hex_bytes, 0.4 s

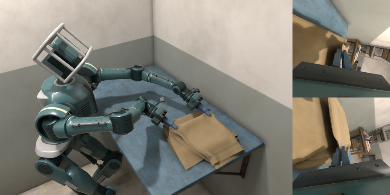R 100 819 943, 79 44 -43, 23 -86 -45, 5. L 287 820 1040, 67 48 -56, 24 -86 -45, 6. Base. Camera 917, -3 56 83, 100 5 0

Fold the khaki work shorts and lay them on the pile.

91770F76B7798067B8FFF8FF70073F78B7FD7D0FFB800800800
